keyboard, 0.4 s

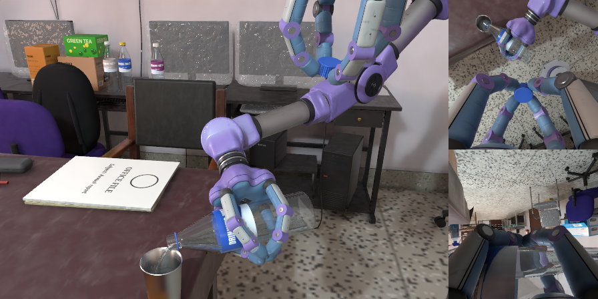R 66 421 528, 26 45 -86, 72 -68 -14, 8, tips 0 -13 170, 10 -1 169, -2 15 168, -12 1 167. L 138 98 507, -9 96 26, -11 -27 96, 27, tips 0 24 177, 23 0 177, -1 -22 177, -23 -1 177. Camera 1307, 0 39 92, 100 1 0

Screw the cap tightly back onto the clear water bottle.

R> f2 j1 x8 L> x15
